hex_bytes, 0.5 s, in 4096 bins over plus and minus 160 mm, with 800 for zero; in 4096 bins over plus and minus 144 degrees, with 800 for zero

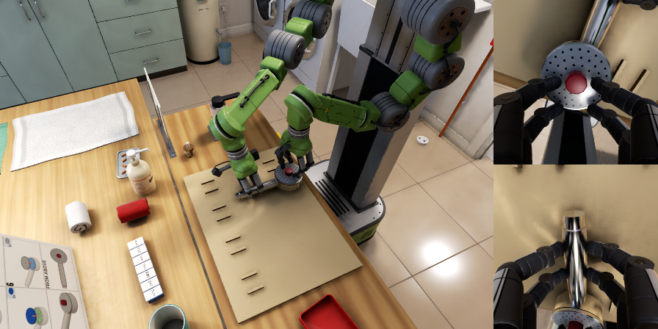R 4 794 598, 25 96 -10, -37 20 91, 21, tips 18 -19 146, 18 18 145, -18 18 146, -18 -17 146. L 134 762 659, -1 100 0, -70 -1 71, 33, tips 18 24 147, 18 -24 147, -18 -22 146, -18 23 146. Camera 825, -1 75 66, 100 2 0

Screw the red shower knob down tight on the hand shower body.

800800800800800800F3080080080080080080080080080080080080084B89E806805802562BD88008008008008008008007F2800800800800
